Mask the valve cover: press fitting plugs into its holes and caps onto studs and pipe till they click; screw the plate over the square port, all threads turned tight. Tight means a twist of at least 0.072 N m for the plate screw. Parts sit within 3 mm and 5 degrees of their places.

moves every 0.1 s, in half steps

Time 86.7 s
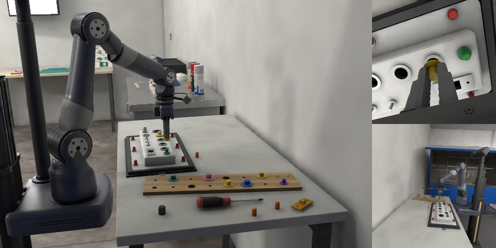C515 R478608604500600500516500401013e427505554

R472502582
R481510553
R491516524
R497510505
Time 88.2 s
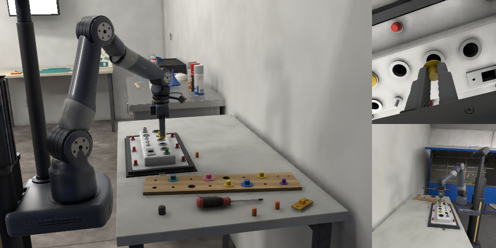C515 R474610616500600500516500401013e428507561

R501522498
R499528497
R498530499
R498530499
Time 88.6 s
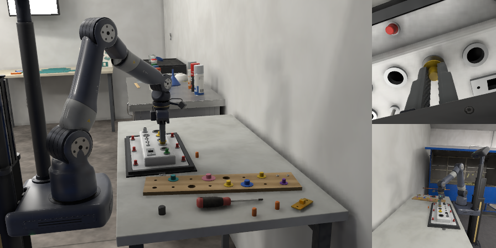C515 R474617616500600500516500401013e430508563

R499528497
R499524497
R501526498
R501528498
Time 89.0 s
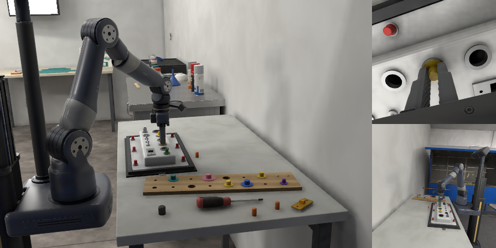C515 R474619616500600501516501401013e432509565

hold
hold
R501514498
R501502498500500500513
R499500497
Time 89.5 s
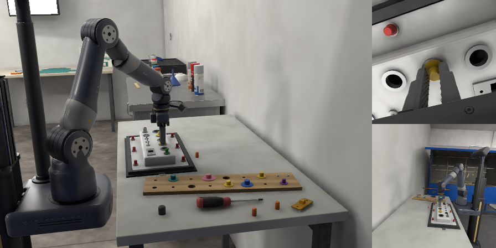C515 R474619616500600501516501401017e431509564

R499498497
hold
hold
R501486498
R503474495
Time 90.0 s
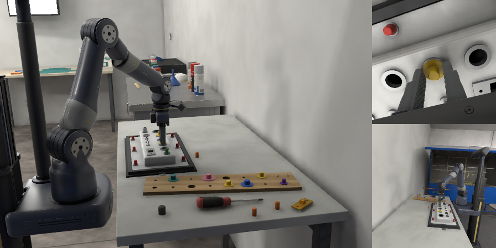C515 R474618616500600501516501401026e431509564

R517468473
R533470449
R550484429
R558498417
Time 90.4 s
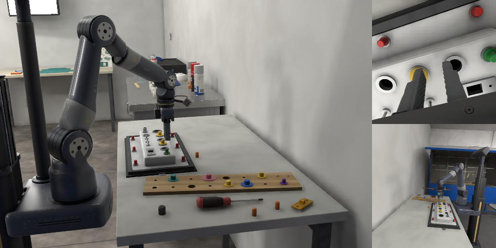C515 R481612607500600501516501401026e430507558

R562506412
R562508412
R560510411
R560510411
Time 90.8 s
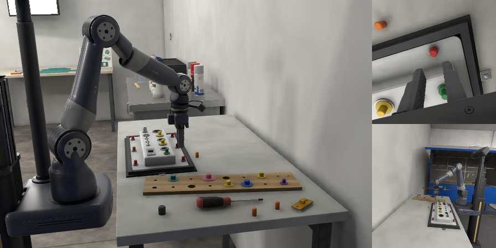C515 R494614588500600501516501401026e435507552

R562510412
R562510412
R562510412
R562510412
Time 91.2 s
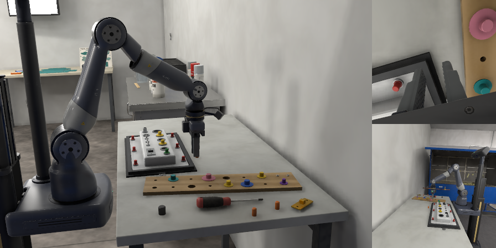C515 R508616569500600501516501401026e443509547

R561508414
R561508414
R561510414
R562510412
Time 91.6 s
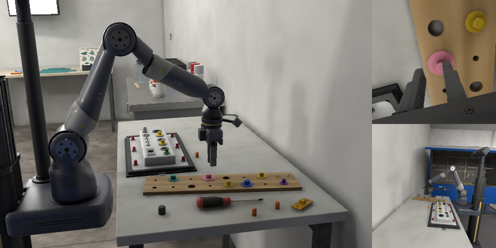C515 R520618553500600500516501401026e452513541

R556512420
R546516431
R528520456
R512520479
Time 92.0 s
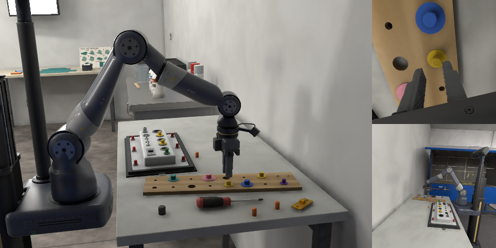C515 R532622537500600500516500401026e461518536

R503512493
hold
hold
hold
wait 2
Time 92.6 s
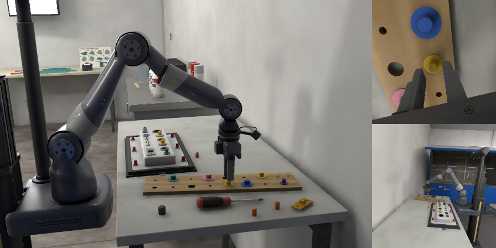C515 R533624536500600500516500401026e462519535

R497498501
hold
R497500501
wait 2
R500508500
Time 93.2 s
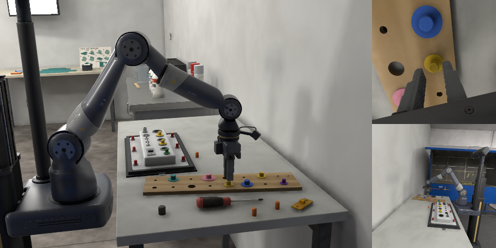C515 R532624536500600500516500401026e462519535

R500520500
R498526499
R498522499
R498512499
